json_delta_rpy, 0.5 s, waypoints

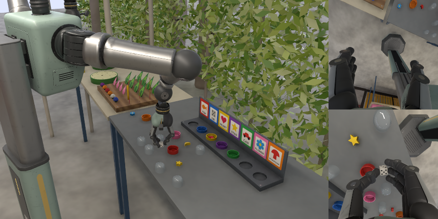R 369 -281 76, -5 2 -100, -75 66 5, 16, tips 0 -16 144, 23 12 146, 0 17 147, -23 12 146. L 299 261 460, -1 -1 -100, 1 -100 1, 126, tips 0 76 145, 23 -74 147, 0 -74 147, -23 -74 147. Base. Camera -398 -1148 780, 61 67 -43, 73 -68 -2

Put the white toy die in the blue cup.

{"right": {"position": {"x": 174.2, "y": 2.8, "z": 8.3}, "rotation": {"roll": -0.4, "pitch": -0.5, "yaw": -31.6}, "grip": 0.01, "thumb": {"thumb_x": 0.0, "thumb_y": 2.6, "thumb_z": -0.7}, "index": {"index_x": 0.0, "index_y": -0.2, "index_z": 0.0}, "middle": {"middle_x": 0.0, "middle_y": -4.0, "middle_z": -1.0}, "ring": {"ring_x": 0.0, "ring_y": -0.2, "ring_z": 0.0}}, "left": {"position": {"x": 0.6, "y": 0.1, "z": -0.3}}, "base": {"forward": -0.1, "left": 0.2, "turn_left": 0.0}}
